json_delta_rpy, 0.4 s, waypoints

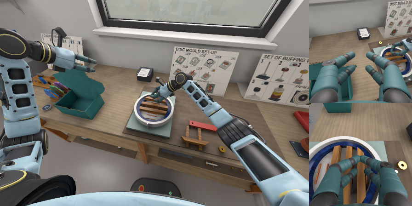R 580 68 89, 8 67 -73, 99 -12 0, 0, tips 19 -6 128, 19 5 127, -19 16 131, -19 -14 131. L 522 351 320, 72 -26 -64, -35 -94 0, 24, tips 19 20 131, 19 -20 131, -19 -20 131, -19 20 131. Base. Camera 131 11 557, 65 8 -76, 12 -99 0

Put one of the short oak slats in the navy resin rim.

{"right": {"position": {"x": 3.3, "y": -0.7, "z": -8.7}, "rotation": {"roll": 0.5, "pitch": -0.1, "yaw": 0.3}, "thumb": {"thumb_x": 0.0, "thumb_y": 3.8, "thumb_z": -1.5}, "index": {"index_x": 0.0, "index_y": -7.0, "index_z": -2.6}, "middle": {"middle_x": 0.0, "middle_y": -14.6, "middle_z": -5.3}, "ring": {"ring_x": 0.0, "ring_y": 14.5, "ring_z": -5.3}}, "left": {"position": {"x": 0.1, "y": 0.3, "z": -0.1}, "thumb": {"thumb_x": 0.0, "thumb_y": 0.0, "thumb_z": 0.3}, "ring": {"ring_x": 0.0, "ring_y": -0.3, "ring_z": 0.1}}, "base": {"forward": -0.1, "left": 0.0, "turn_left": 0.0}}
